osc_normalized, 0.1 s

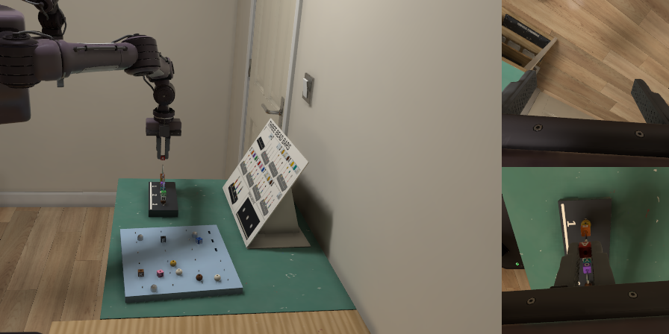R 564 -14 141, 0 0 -100, 91 -42 0, 13. L 351 374 320, 0 0 -100, 0 100 0, 110. Base. Camera -267 -1477 764, 59 72 -36, 79 -61 8

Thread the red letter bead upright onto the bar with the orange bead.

[-0.003, -0.001, 0.000, 0.000, 0.000, 0.000, 1.00, 0.000, 0.000, 0.000, 0.000, 0.000, 0.000, -1.00, 0.000, 0.000, 0.000]
